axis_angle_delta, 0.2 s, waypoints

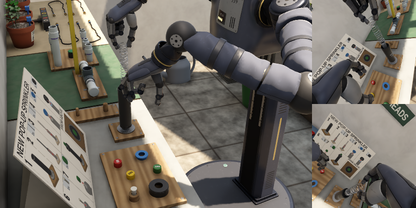R 506 22 1097, -1 0 -100, 99 -13 -1, 10, tips 15 28 125, 15 63 126, 7 44 70, -10 41 62, -21 40 56. L 516 198 1006, 0 1 -100, -70 71 1, 60, tips 15 -9 124, 24 -84 125, 6 -85 125, -10 -40 66, -21 -39 60. Base. Camera 880 1049 1546, -36 -78 -52, -90 43 -1

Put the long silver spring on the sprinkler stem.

right position: 0.0 0.0 -0.8; gripper: 0.0; thumb: 0.0 0.5 -0.1; index: 0.1 -0.5 -0.1; middle: 0.0 0.0 0.0; ring: 0.0 0.0 0.0; little: 0.0 0.0 0.0
left position: 0.0 0.0 0.0; gripper: 6.1; thumb: 0.0 0.1 0.0; index: 0.0 0.0 0.0; middle: 0.0 -0.1 0.0; ring: 0.0 0.0 0.0; little: 0.1 0.0 0.0
base: 0.0 0.0 0.0
